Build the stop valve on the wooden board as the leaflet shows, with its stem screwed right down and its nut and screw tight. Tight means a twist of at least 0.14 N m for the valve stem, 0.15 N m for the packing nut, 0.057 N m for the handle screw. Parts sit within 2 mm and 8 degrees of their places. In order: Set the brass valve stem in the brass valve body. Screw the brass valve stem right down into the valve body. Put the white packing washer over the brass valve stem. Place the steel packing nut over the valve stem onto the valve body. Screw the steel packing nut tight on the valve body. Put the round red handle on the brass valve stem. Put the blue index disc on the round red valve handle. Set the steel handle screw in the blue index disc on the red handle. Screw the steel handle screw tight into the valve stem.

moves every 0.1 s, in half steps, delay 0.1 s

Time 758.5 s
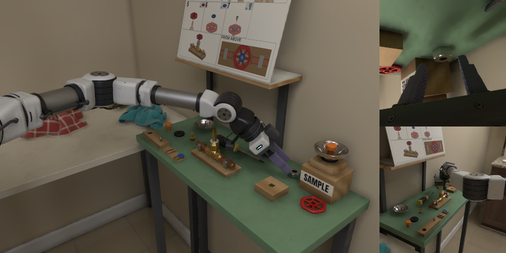C525 R565613423569571487518500598046e437562454

R520522497501500498500
R510512497
hold
hold
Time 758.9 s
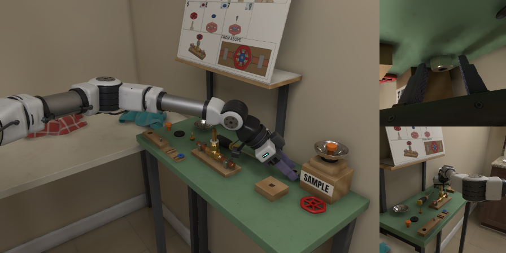C525 R569618423569571487518500598046e441565451

hold
R500500500500500500460
R500500500500500500460
R500500500500500500460
hold
R500500500500500500469
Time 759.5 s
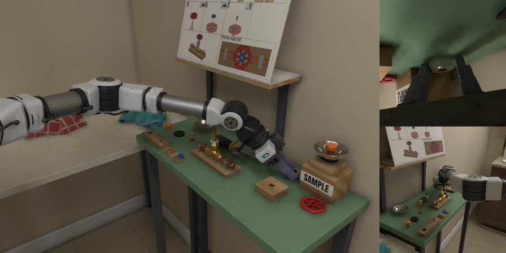C525 R569618423569571487518500598030e441565451

hold
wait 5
R483482502
R464464508
R441446518500494500500
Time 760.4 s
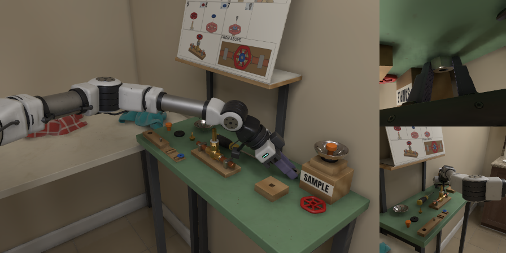C525 R568617422569571487518500598029e440565452

R428444523499490502500
R424448528500488500500
R428454529500488500500
R431458528500488500500
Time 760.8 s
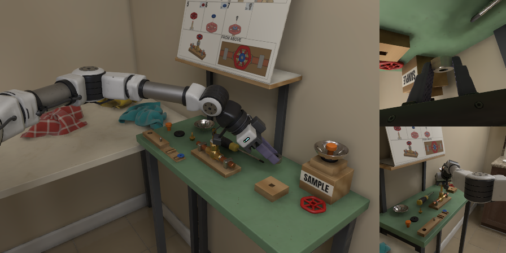C525 R555606427570571492512500599029e427558459

R430456530499486502500
R422452534499484502500
R414448538500482500500
R409446542500480500500
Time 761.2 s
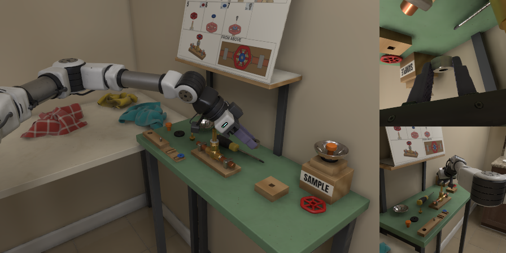C525 R540597433570571498502500600029e413553463

R409452542499480502500
R414470538499480502500
R426492532500484500500e430484497
R454512521500490500500e454496498
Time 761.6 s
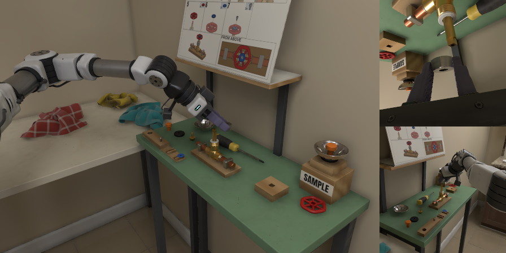C525 R522588441570571508488500599029e394548465

R481524508e480508500
R497522500e500510500
Re503504500
R500502500
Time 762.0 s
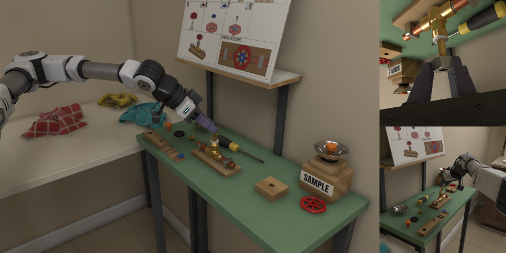C525 R516591444570571511484500599029e388548465

hold
hold
R502502501
R502504504
R501508506
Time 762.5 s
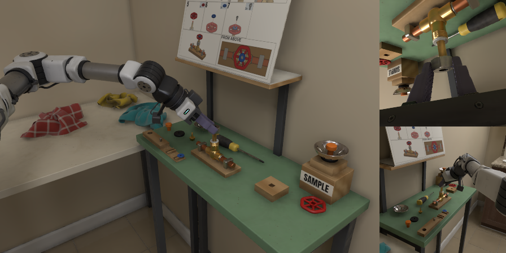C525 R516592444570571511484500599029e388548465

R500510503
R499510502
R500510500
R500510500
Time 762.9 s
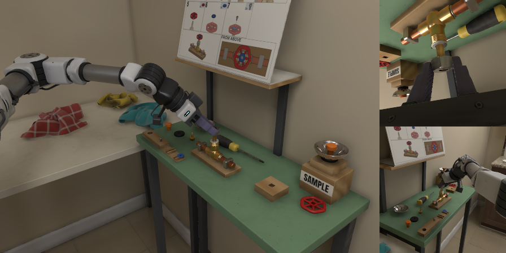C525 R516594445570571511484500599029e388549465

R500508500
R500506500
R500506500
R500506500
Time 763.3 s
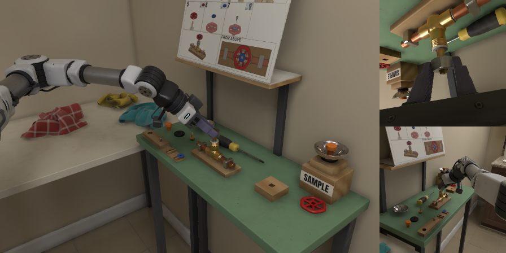C525 R516595445570571511484500599029e388551465

R500508500
R500510500
R500510500
R500510500
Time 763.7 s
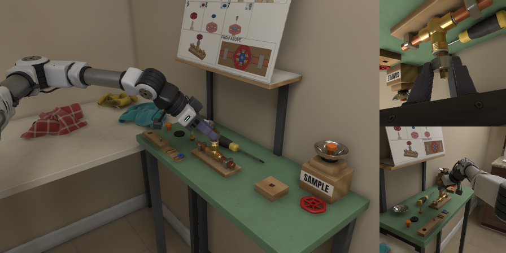C525 R516597445570571511484500599029e388552465

R500510500
R500512500
R500512500
R500508500
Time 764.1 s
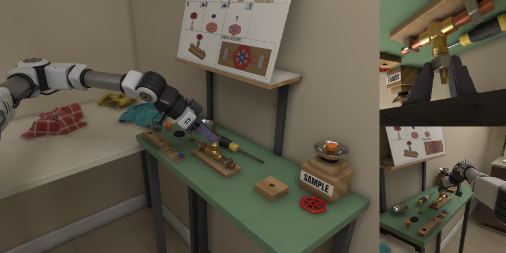C525 R516599445570571511484500599029e388553465

hold
hold
R500502500500500500515
hold
hold
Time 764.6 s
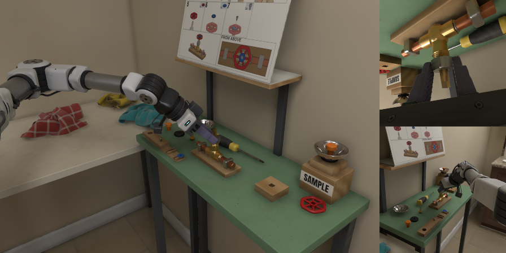C525 R516600445570571511484500599029e388554465

hold
hold
hold
R500500500500486500500
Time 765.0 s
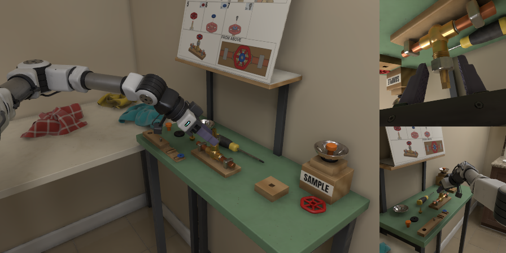C525 R516600445570571511484500599044e388554465

R500500500500464500500
R501500498499438502500
R503502500499416502500
R503502500499400502500e637500488
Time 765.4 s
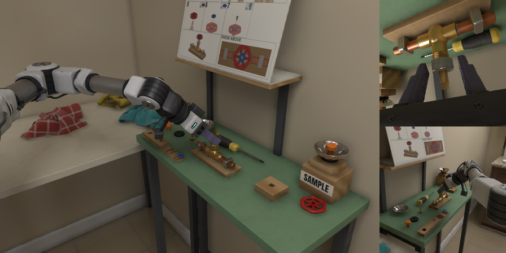C525 R516600445563571531456501590044e394556465

R502500501502394501500
R499500502499392504500
R500504500490394507500
R500502500480406507500
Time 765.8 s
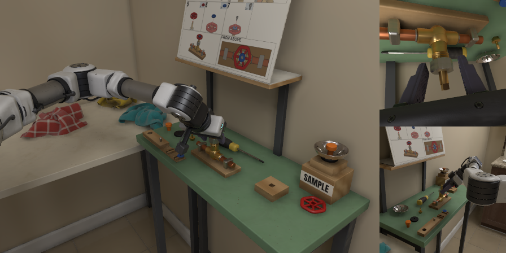C525 R516600445526573563407501538044e422557460

R498502499470426507500e562408467
R498500499463444502500e530320470
R499492502462452497500
R500500497460456493500
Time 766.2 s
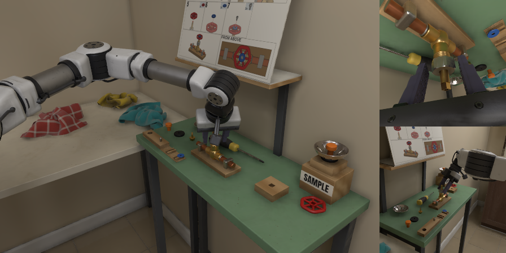C525 R516601445495585552401500489044e438542453

R502500501460460490500
R500500500461460488500
R498498499464458485500
R501502498466460485500
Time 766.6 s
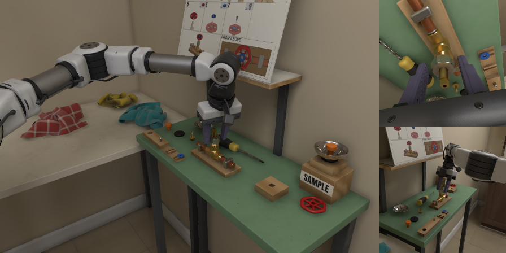C525 R516600444490597524408500461044e435542454

R502502501470462483500
R500500500475470484500
R498500499482478487500
R500500500490488493500
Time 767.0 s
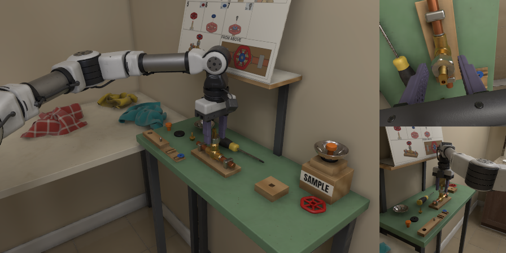C525 R516601444498600503420500440044e429548458

hold
R500500500498498499500
hold
hold
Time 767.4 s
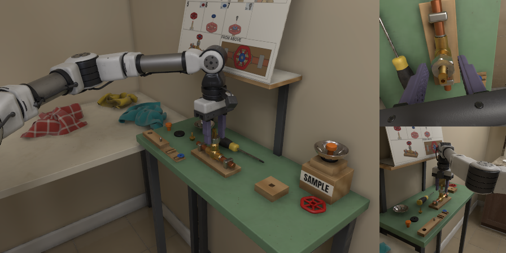C525 R516601444500600500423500436044e427550459

R500500500500502500460
R500500500500500500460
R500500500500500500460
hold
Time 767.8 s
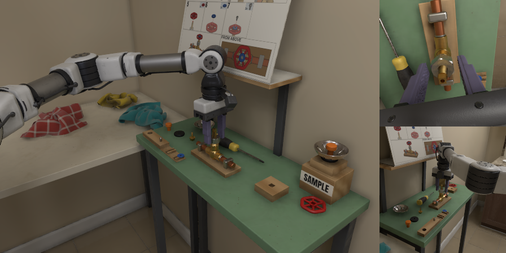C525 R516601444500600500423500436036e427550459

R500500500500500500470
hold
R500500500500502500500
R500500500500514500500
R500500500500532500500
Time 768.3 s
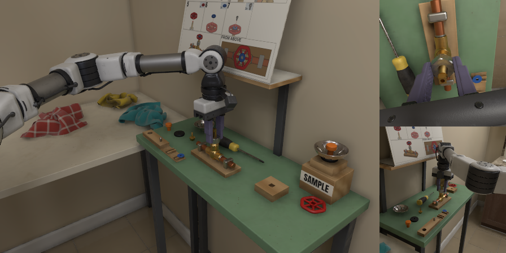C525 R516601444500600500422500437030e427550459

R500500500502564501500
R500500500503594500500
R500500500501610498500
R500500500501614498500
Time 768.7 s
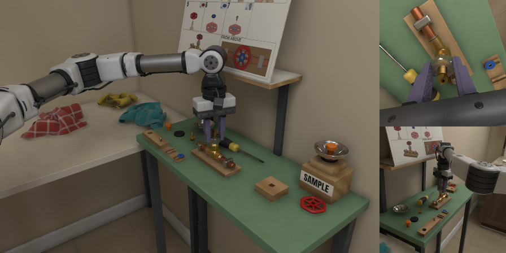C525 R516601444500600500402500482030e427550459

R500500500501614498500
R502500501501614498500
R502500501501614498500
R502500501501614498500
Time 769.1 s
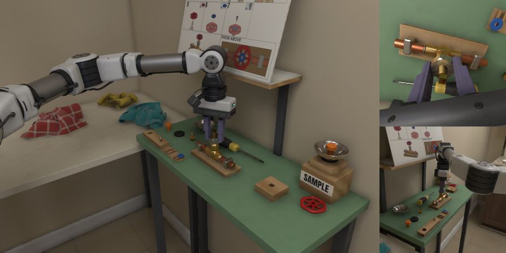C525 R516601444499600500419500558030e427550458

R502500501501614498500
R502500501500616497500
R502500501500616497500
R502500501500614497500
